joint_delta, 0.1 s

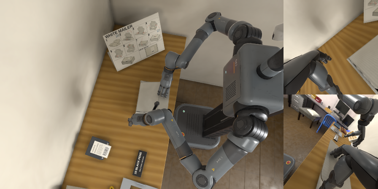R joints 19 55 -50 127 61 -55 -20, 401 -64 154, -1 1 -100, 17 98 1, 96, tips 17 -13 122, 29 105 124, 6 107 125, -18 107 121. L joints 26 56 -50 116 30 -72 60, 532 185 176, -15 2 -99, -99 1 15, 96, tips 17 13 122, 29 -106 124, 6 -107 125, -18 -107 121. Torso joints 802. Base. Camera 486 406 1309, 6 -33 -94, -99 -15 -1

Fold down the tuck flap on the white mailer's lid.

R479492480496444520500500t500500500i500502500m500500500r500500500 L576460465431599527340500t500500500i500500500m500500500r500500500 B500500500
